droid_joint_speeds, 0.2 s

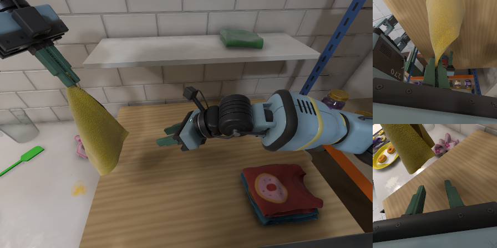R joints 93 38 -82 118 -114 41 24, 462 21 1041, 30 76 -57, 89 -43 -11, 40. L joints 144 41 -113 82 144 -91 100, 476 198 1224, -23 -42 -88, 87 -49 1, 3. Torso joints 470. Base. Head -6 45. Camera 152 -8 1393, 71 -7 -70, -10 -99 0

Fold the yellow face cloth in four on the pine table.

[-0.07, 0.01, -0.01, 0.00, -0.07, -0.14, -0.11, 0.64, -0.01, 0.20, 0.00, 0.14, 0.10, 0.28, 0.34, 1.00, 0.000, 0.000, 0.000, 0.00, 0.00, 0.00]
